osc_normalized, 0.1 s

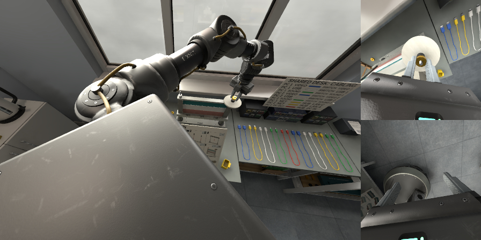R 59 -402 655, 0 0 -100, -71 -71 0, 110. L 667 294 1063, -1 0 -100, 9 -100 -1, 25. Base. Head 55 57. Camera 90 56 1607, 32 45 -83, 82 -58 0

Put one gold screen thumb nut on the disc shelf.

[0.000, 0.000, 0.000, 0.000, 0.000, 0.000, -1.00, 0.000, 0.000, 0.000, -0.004, -0.003, -0.332, 1.00, 0.000, 0.000, 0.000, 0.000, 0.000]
